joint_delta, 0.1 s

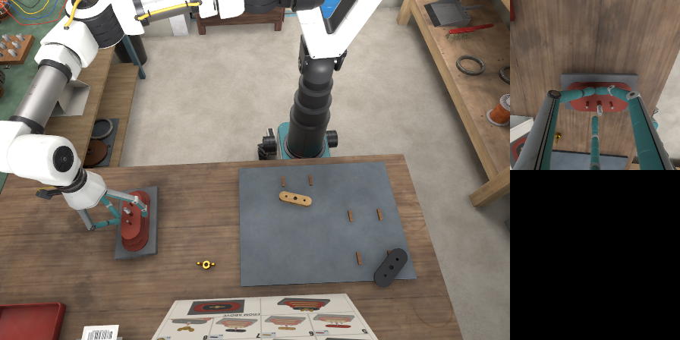R joints 93 82 -92 70 -87 86 15, 486 -617 76, 2 3 -100, -89 45 0, 40, tips 0 -7 200, 6 3 200, -56 33 199. Torso joints 305. Base. Camera 800 -266 822, -49 1 -87, 8 100 -3

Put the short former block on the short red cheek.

R522511518521479526499499i500499500m500500500 B500500500
